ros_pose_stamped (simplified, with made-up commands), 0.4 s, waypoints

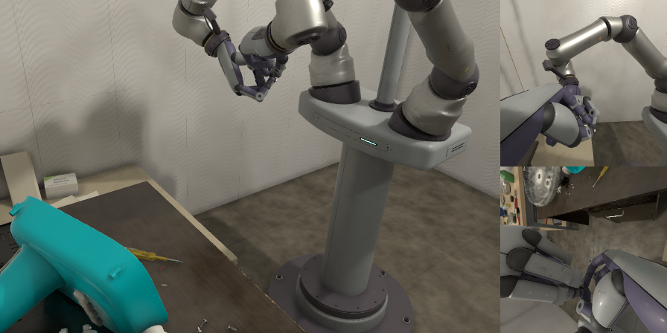R 461 38 1000, -68 73 -4, 40 33 -85, 0, tips 17 42 113, 24 57 114, 6 32 81, -11 28 72. L 487 39 1028, -54 -24 -81, -21 97 -15, 6, tips 17 -39 137, 23 -62 138, 6 -62 138, -11 -28 73. Camera 1171 747 1340, -58 -65 -49, -76 65 5
right_pose: {position: {x: 0.4611, y: 0.0382, z: 1.0000}, orientation: {x: -0.575, y: -0.433, z: 0.068, w: 0.690}}
right_gripper: {position: 0.0000}
right_thumb: {thumb_x: 0.0171, thumb_y: 0.0418, thumb_z: 0.1127}
right_index: {index_x: 0.0236, index_y: 0.0570, index_z: 0.1139}
right_middle: {middle_x: 0.0055, middle_y: 0.0322, middle_z: 0.0812}
right_ring: {ring_x: -0.0110, ring_y: 0.0281, ring_z: 0.0716}
left_pose: {position: {x: 0.4866, y: 0.0394, z: 1.0282}, orientation: {x: 0.077, y: -0.948, z: 0.104, w: 0.292}}
left_gripper: {position: 0.0061}
left_thumb: {thumb_x: 0.0166, thumb_y: -0.0394, thumb_z: 0.1372}
left_index: {index_x: 0.0234, index_y: -0.0623, index_z: 0.1379}
left_middle: {middle_x: 0.0055, middle_y: -0.0617, middle_z: 0.1379}
left_ring: {ring_x: -0.0110, ring_y: -0.0281, ring_z: 0.0727}

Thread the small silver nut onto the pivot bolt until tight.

right_pose: {position: {x: 0.4611, y: 0.0382, z: 1.0001}, orientation: {x: -0.575, y: -0.433, z: 0.068, w: 0.690}}
right_thumb: {thumb_x: 0.0175, thumb_y: 0.0447, thumb_z: 0.1099}
right_index: {index_x: 0.0236, index_y: 0.0542, index_z: 0.1128}
right_middle: {middle_x: 0.0055, middle_y: 0.0322, middle_z: 0.0813}
right_ring: {ring_x: -0.0110, ring_y: 0.0281, ring_z: 0.0718}
left_pose: {position: {x: 0.4880, y: 0.0370, z: 1.0281}, orientation: {x: 0.433, y: -0.847, z: -0.015, w: 0.308}}
left_gripper: {position: 0.0176}
left_thumb: {thumb_x: 0.0167, thumb_y: -0.0347, thumb_z: 0.1371}
left_index: {index_x: 0.0244, index_y: -0.0689, index_z: 0.1379}
left_middle: {middle_x: 0.0055, middle_y: -0.0681, middle_z: 0.1379}
left_ring: {ring_x: -0.0109, ring_y: -0.0301, ring_z: 0.0854}
